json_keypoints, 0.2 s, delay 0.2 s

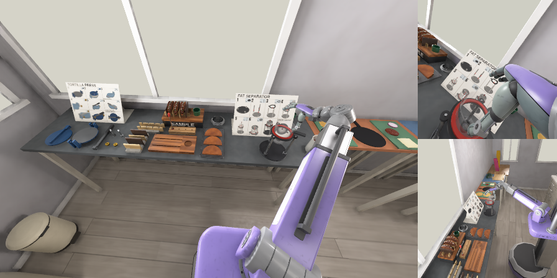R 660 -201 287, 24 30 -92, 91 25 32, 93, tips 15 -20 117, 21 110 116, 4 117 115, -13 116 114, -29 109 93. Base. Head 5 48. Camera 34 177 780, 67 6 -74, 9 -100 0
{"arm": {"points": [630.5, -236.6, 398.2, 608.1, -215.2, 269.2, 711.4, -186.9, 305.6], "thumb": [15.4, -20.1, 116.9], "index": [21.1, 110.0, 115.9], "middle": [3.7, 116.7, 115.5], "ring": [-12.9, 115.5, 113.6], "little": [-28.7, 108.8, 93.3]}, "base": [0.0, 0.0, 0.000], "head": [0.087, 0.838]}

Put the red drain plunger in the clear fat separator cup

{"arm": {"points": [630.1, -236.1, 407.1, 607.8, -214.3, 278.2, 711.0, -186.1, 314.7], "thumb": [15.3, -22.3, 115.3], "index": [21.2, 115.6, 111.4], "middle": [3.7, 118.3, 114.7], "ring": [-12.8, 118.6, 111.5], "little": [-28.7, 113.0, 89.5]}, "base": [-0.2, 0.2, 0.000]}
